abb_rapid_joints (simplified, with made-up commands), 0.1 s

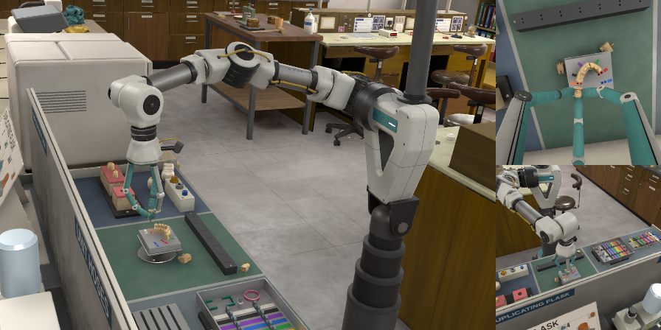R joints 110 9 -124 45 -54 84 151, 696 -34 104, -6 1 -100, 54 84 -3, 6, tips 0 -13 199, 9 6 199, -3 2 198. Torso joints 314. Base. Camera 925 1221 784, -33 -86 -39, -94 33 8
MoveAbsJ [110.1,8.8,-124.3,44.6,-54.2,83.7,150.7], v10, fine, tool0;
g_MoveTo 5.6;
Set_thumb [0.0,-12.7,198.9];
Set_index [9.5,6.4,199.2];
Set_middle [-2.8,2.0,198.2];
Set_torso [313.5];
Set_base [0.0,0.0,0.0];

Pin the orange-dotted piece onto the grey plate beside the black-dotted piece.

MoveAbsJ [108.9,8.2,-124.7,43.6,-54.4,82.6,153.1], v80, fine, tool0;
g_MoveTo 0.0;
Set_thumb [0.0,-2.8,195.8];
Set_index [-2.5,-4.6,193.2];
Set_middle [7.1,-4.0,194.2];
Set_base [-0.2,0.0,0.0];
